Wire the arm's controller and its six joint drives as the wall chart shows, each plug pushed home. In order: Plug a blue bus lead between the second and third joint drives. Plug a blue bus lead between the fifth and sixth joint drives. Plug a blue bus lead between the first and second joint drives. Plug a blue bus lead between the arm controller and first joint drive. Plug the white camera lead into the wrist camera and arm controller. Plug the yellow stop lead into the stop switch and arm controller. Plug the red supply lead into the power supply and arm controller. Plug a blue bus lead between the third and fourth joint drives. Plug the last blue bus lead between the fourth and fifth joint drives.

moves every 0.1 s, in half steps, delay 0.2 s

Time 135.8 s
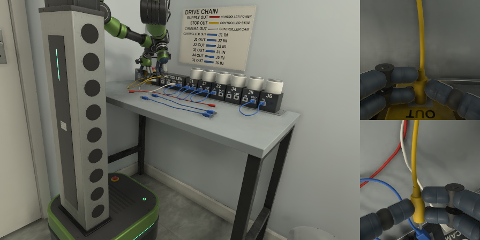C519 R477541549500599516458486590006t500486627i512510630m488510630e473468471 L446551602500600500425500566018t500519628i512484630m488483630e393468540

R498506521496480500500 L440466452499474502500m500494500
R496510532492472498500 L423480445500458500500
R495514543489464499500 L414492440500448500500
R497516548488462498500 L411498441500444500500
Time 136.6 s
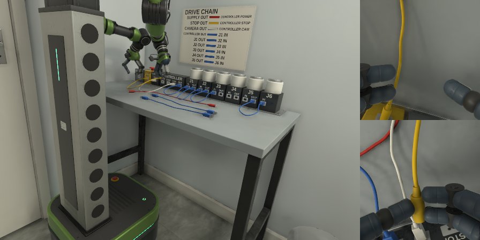C519 R476545560498600506433494574006t500486627i512510630m488510630e471466487 L425545586500600500405500530046t500532630i512469630m488469630e376467526

R506540540493474496500 L434498453500456500500
R509542530 L457500470500470500500
R509532516 L481500485
R506516506
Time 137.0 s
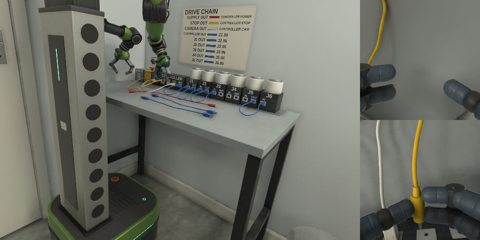C519 R477550567500600500420500560006t500486627i512510630m488510630e470462499 L411544578500600500400500500046t500532630i512469630m488469630e370465519

hold
L499498497
hold
hold
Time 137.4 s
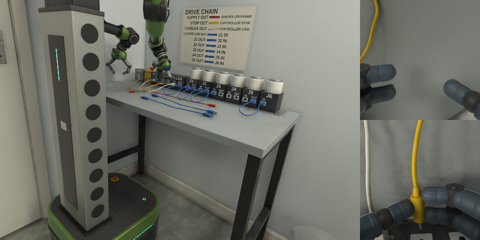C519 R478554569500600500420500560006t500486627i512510630m488510630e470462501 L410545577500600500400500496046t500532630i512469630m488469630e369465518

R504500505
R511500513
R514500517
R514498517
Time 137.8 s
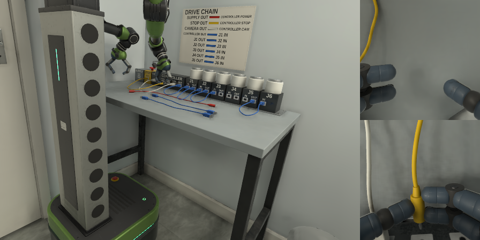C519 R478554569500600500420500560006t500486627i512510630m488510630e470461502 L410544576500600500400500496046t500532630i512469630m488469630e369465518

R511498513
R510498510
R508498506
R507498508t500511494
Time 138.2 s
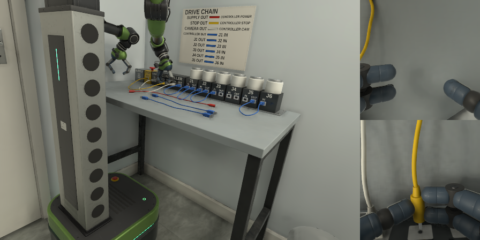C519 R480554572500600500420500560006t500486627i512510630m488510630e471460506 L410545577500600500400500496046t500532630i512469630m488469630e369465518

hold
hold
hold
R504498505
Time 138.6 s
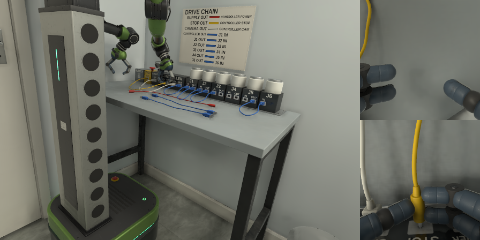C519 R481554573500600500420500560006t500487627i512510630m488510630e471459507 L410544576500600500400500496046t500532630i512469630m488469630e369465518

R507498508
R509496512
R511496513
R511496513
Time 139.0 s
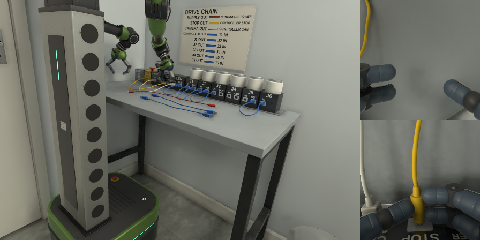C519 R482554574500600500420500560006t500487627i512510630m488510630e471459508 L410544576500600500400500496046t500532630i512469630m488469630e369465518

R514496517
R515496519
R516496520
R515496519
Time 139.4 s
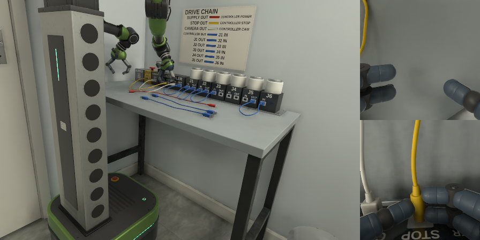C519 R482553575500600499420501559006t500487627i512510630m488510630e471458509 L409544576500600500400500496046t500532630i512469630m488469630e369465518

hold
R510496515502504501500
R506498510
R502498505
